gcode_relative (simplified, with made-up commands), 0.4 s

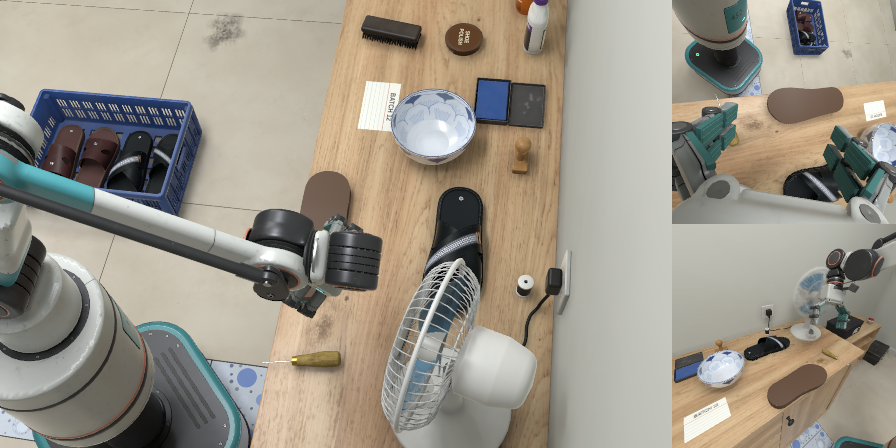R 460 -306 1012, -1 50 -87, 90 38 21, 120. Camera 231 -857 2192, 22 44 -87, 81 -58 -8

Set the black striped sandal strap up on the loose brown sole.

G91 G1 X60.0 Y10.1 Z0.1 A-5.5 B1.1 C22.8 S119.9
